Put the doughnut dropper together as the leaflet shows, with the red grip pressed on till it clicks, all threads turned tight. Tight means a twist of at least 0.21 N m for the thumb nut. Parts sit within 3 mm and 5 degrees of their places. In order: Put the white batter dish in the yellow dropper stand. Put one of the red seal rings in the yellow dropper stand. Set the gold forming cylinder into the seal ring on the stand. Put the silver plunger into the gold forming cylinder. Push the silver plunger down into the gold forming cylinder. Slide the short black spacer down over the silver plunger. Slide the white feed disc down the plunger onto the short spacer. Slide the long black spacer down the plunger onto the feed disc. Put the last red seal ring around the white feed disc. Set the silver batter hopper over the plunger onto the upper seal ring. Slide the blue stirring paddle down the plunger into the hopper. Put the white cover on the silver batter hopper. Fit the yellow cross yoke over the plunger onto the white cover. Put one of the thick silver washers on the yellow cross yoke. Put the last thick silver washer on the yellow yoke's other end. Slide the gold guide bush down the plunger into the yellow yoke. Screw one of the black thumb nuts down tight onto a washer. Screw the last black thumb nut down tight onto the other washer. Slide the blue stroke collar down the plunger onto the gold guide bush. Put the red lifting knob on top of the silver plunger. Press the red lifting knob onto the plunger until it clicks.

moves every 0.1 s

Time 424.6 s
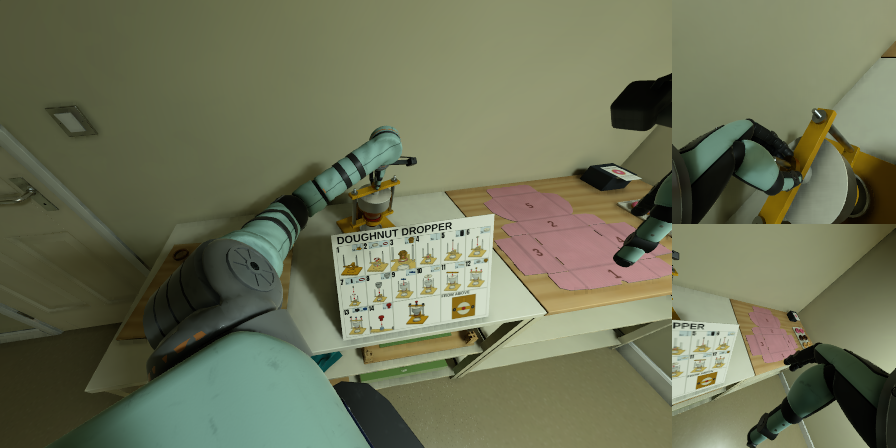C544 R576543289500600500578500562081t513490603i518589604m503590605e590491207 L529604406501600501512501401018t512477604i517446605m503445605e470584346 E552541

L499499498
L499500498
hold
L500499498
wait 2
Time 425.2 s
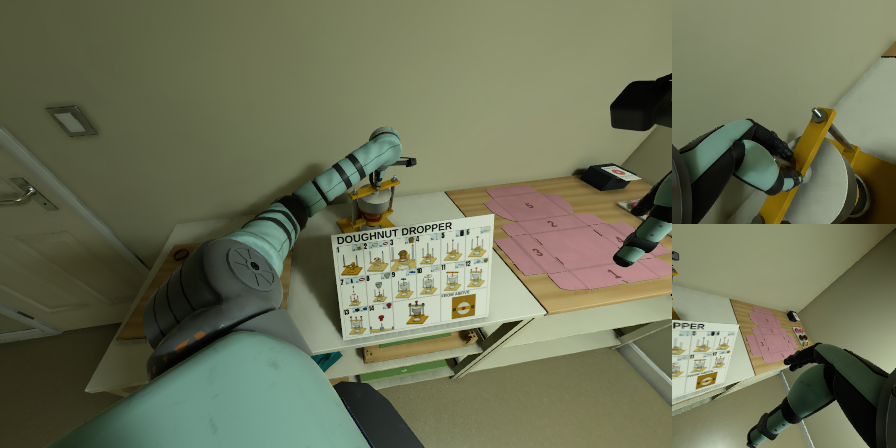C544 R576543289500600500578500562081t513490603i518589604m503590605e590491207 L529605406502600501512501401018t512477604i517446605m503445605e470584346 E552541

Lt500495499i500503499m500501500
Lt500499500i500500501m500501500
Lt500501500i500499500m500499500
Lt500502500i500498500m500498500
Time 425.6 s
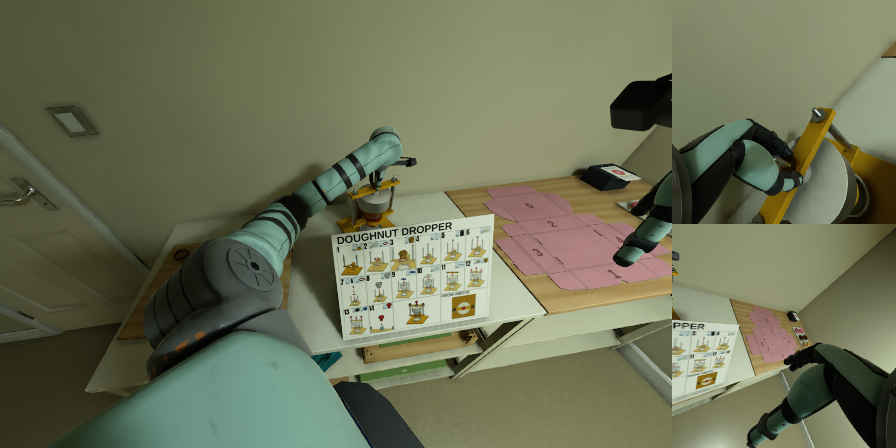C544 R576543289500600500578500562081t513490603i518589604m503590605e590491207 L529605406502600501512501401021t512478605i517445606m503444605e470584346 E552541

Lt500502500i500497500m500497500
Lt500503500i500497500m500497500
Lt500508500i500489500m500492500
Lt500509500i500486499m500492500
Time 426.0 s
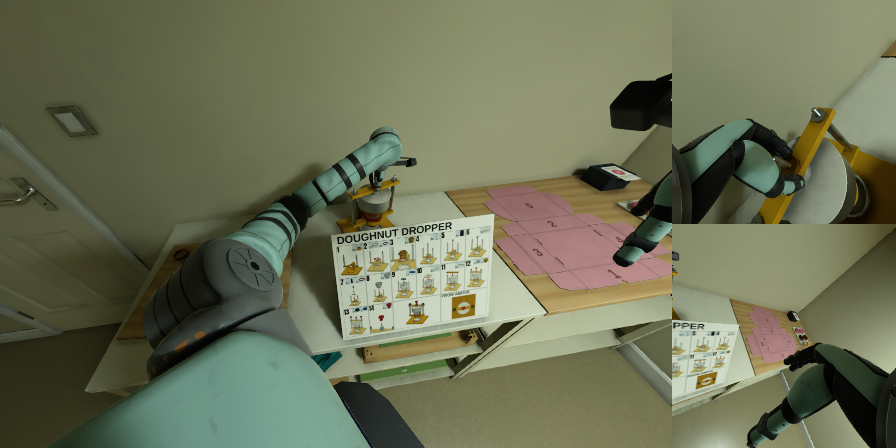C544 R576543289500600500578500562081t513490603i518589604m503590605e590491207 L529605406502600501512501401032t512483605i517439605m503438605e470584346 E552541

Li500486499
Li500495500
Lt501501500i500501501
hold
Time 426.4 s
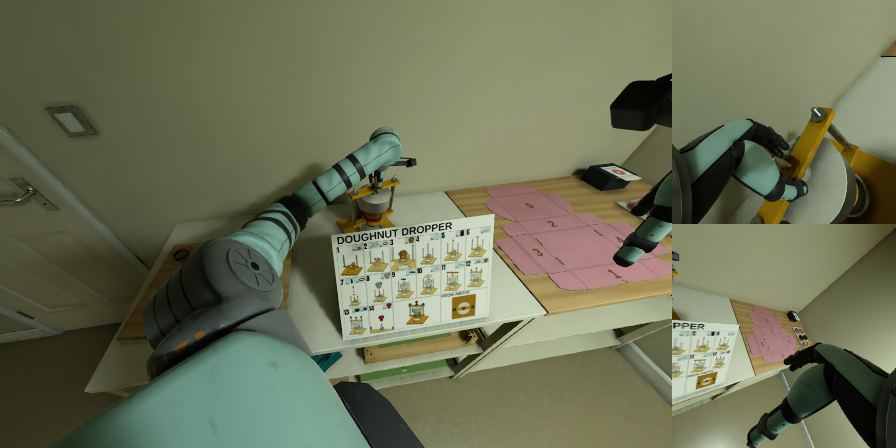C544 R576543289500600500578500562081t513490603i518589604m503590605e590491207 L529605406501600501512501401043t512488605i517431605m503434605e470584346 E552541

hold
hold
L500491499
L500478499
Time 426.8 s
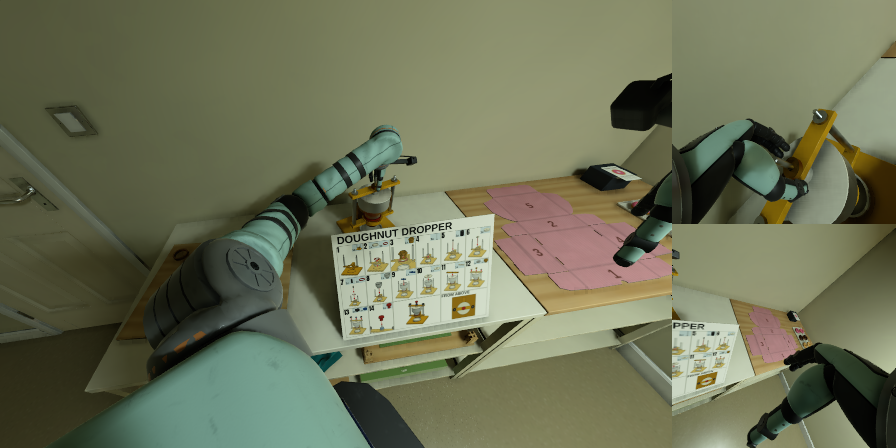C544 R576543289500600500578500562081t513490603i518589604m503590605e590491207 L529602406501600501512501401042t513488605i517433606m503434605e470583346 E552541

L499471498
L498471498
L491478497
L481487496499499501500
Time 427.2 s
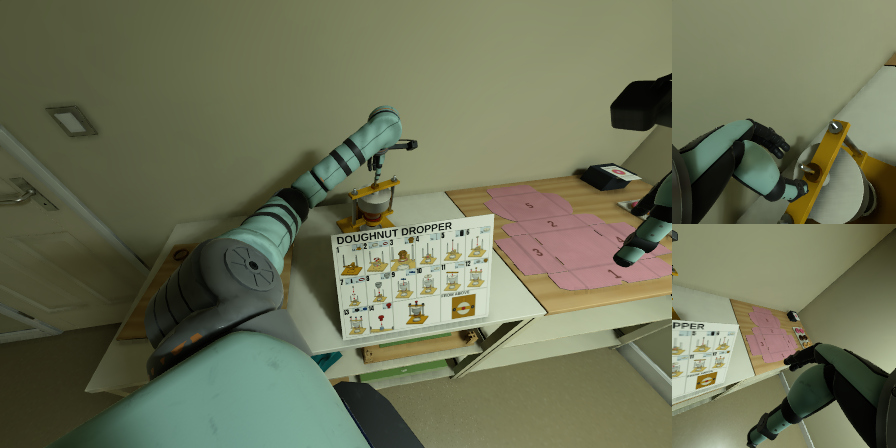C544 R576543289500600500578500562081t513490603i518589604m503590605e590491207 L526592406501600501512501401042t513488605i517433606m503434605e470580348 E552541

L469497495
L458504495500499501500
L452509495
L451512494
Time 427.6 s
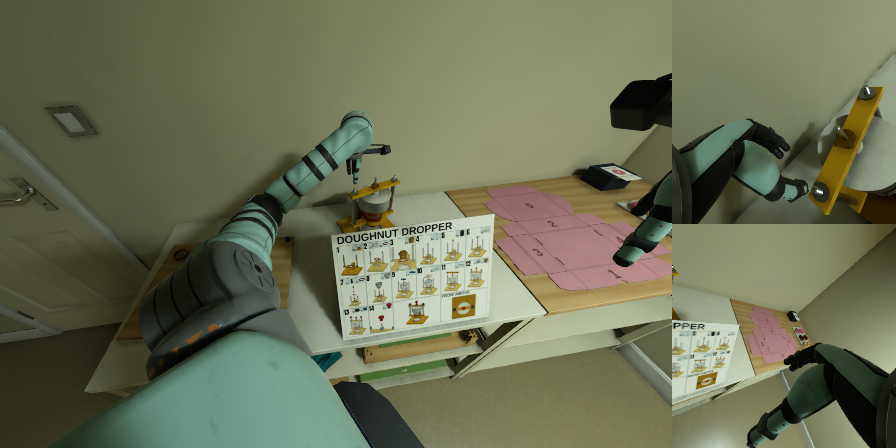C544 R576543289500600500578500562081t513490603i518589604m503590605e590491206 L508596404501600501513501401042t513488605i517433606m503434605e455582345 E552541

L451513494
L451514494500501501500
L451514495
L451515495
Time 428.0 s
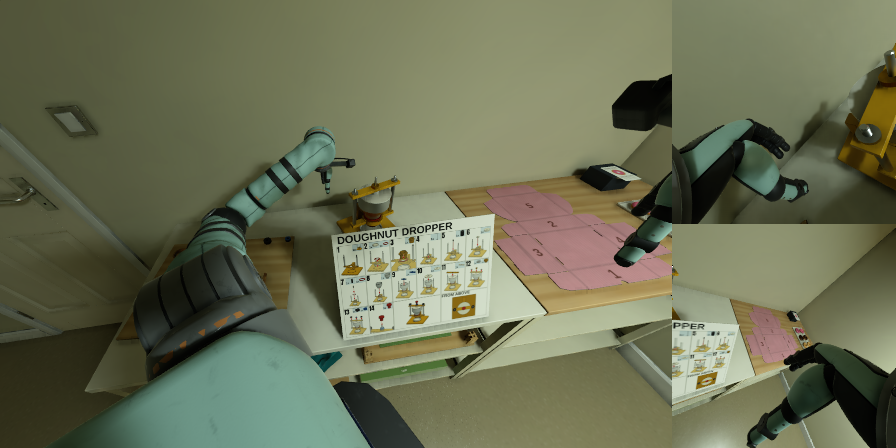C544 R577543289500600500578500562081t513490603i518589604m503590605e591491207 L486602402500600501512501401042t513488605i517433606m503434605e435584337 E552541

L452517493
L453518492
L453519492
L453520491
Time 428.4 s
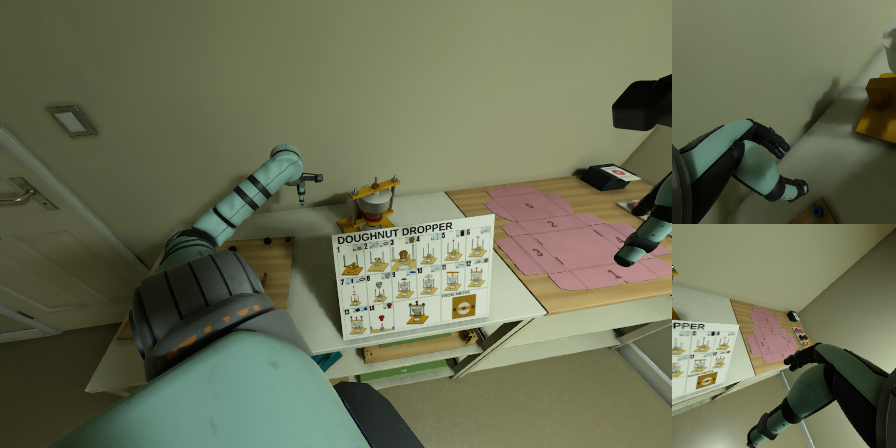C544 R577543289500600500578500562081t513490603i518589604m503590605e591491207 L465611399500600501512501401042t513488605i517433606m503434605e421588324 E552541

L454522490
L455523490
L456523490
L455523490
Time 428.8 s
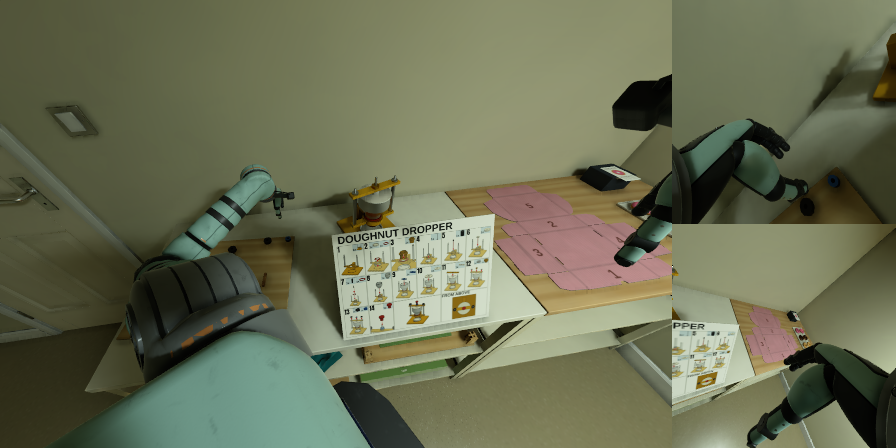C544 R577543289500600500578500562081t513490603i518589604m503590605e591491207 L445622395500600501512501401042t513488605i517433606m503434605e412592310 E552541

L455523490
L455523490e491507474
L456523490e493506476
L456523490e493503479
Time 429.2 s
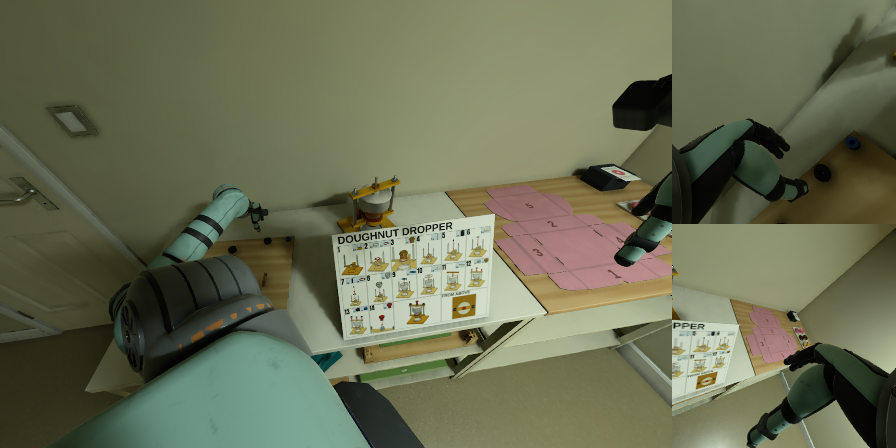C544 R577543289500600500578500562081t513490603i518589604m503590605e591491207 L425633391500600501512500401042t513488605i517433606m503434605e407595298 E552541

L455522490e494502482
L455523490e495501485
L457522490500500500500e497501489
L461520490
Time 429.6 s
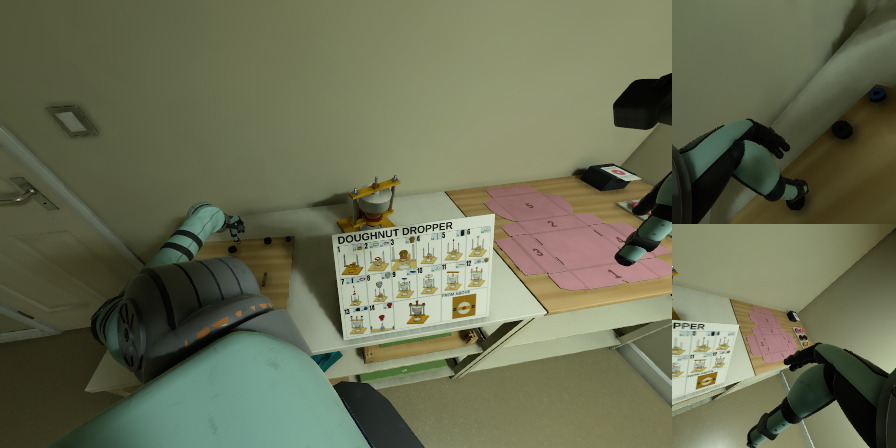C544 R577543289500600500578500562081t513490603i518589604m503590605e591491207 L406644387501600500512500401042t513488605i517433606m503434605e405595291 E552541

L468517492
L477512495500500501500
L487507497
L493504498
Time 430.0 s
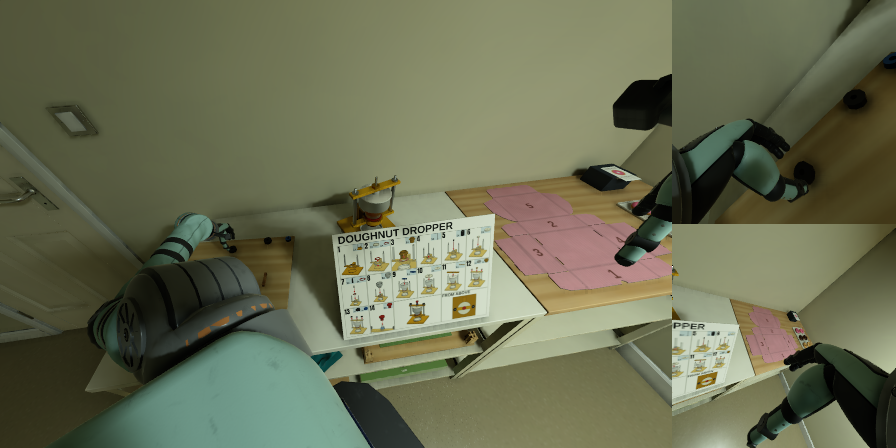C544 R577543289500600500578500562081t513490603i518589604m503590605e591491207 L396650385500600500511500401042t513488605i517433606m503434605e405595289 E552541

L497502498
hold
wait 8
L501498499
hold
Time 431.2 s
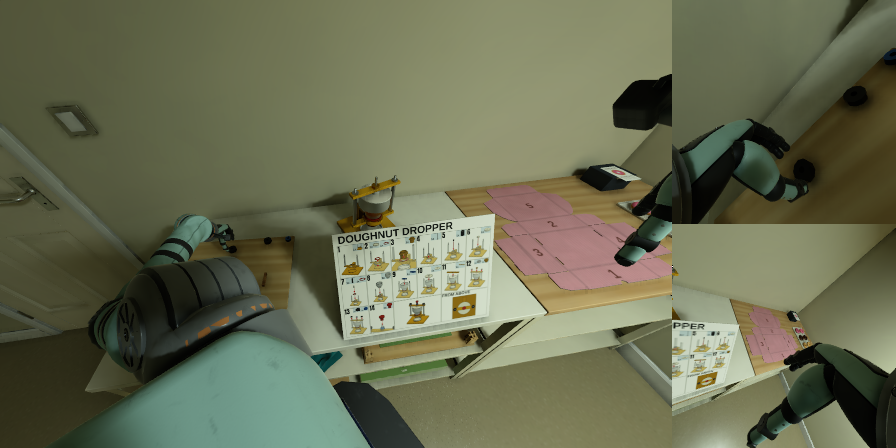C544 R577543289500600500578500562081t513490603i518589604m503590605e591491207 L396650385500600500512500401042t513488605i517433606m503434605e405595289 E552541

hold
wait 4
L500507499
L500514499
L501513499
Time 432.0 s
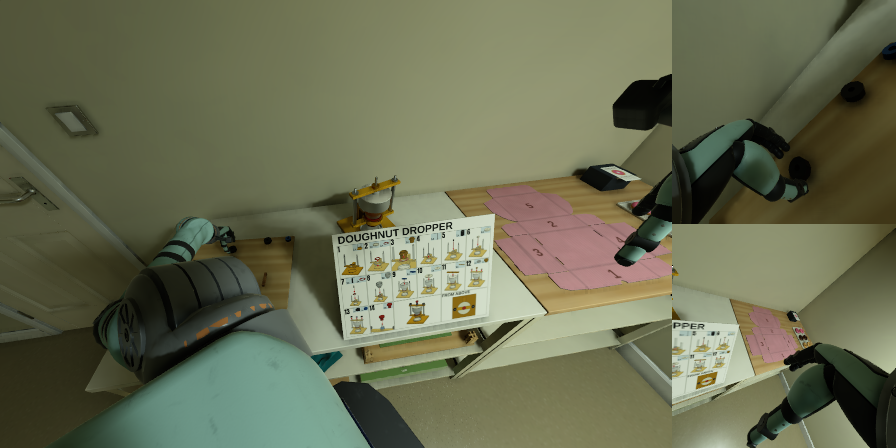C544 R577543289500600500578500562081t513490603i518589604m503590605e591491207 L396654385500600500512500401042t513488605i517433606m503434605e406597290 E552541

L501510499
L500507499
L500503499
hold
